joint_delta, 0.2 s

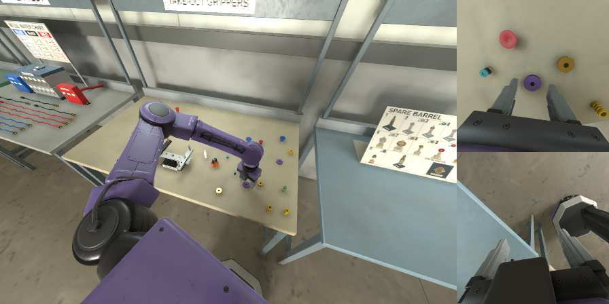R joints 145 106 52 126 32 143 -108, 351 -430 222, 0 0 -100, -97 25 0, 94. L joints 100 43 57 105 -68 -74 -107, 474 181 34, 0 0 -100, -14 -99 0, 54. Torso joints 735. Base. Head 34 48. Camera 115 44 669, 55 37 -75, 56 -83 0

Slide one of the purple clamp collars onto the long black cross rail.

L483493494488482520493500 B500500500
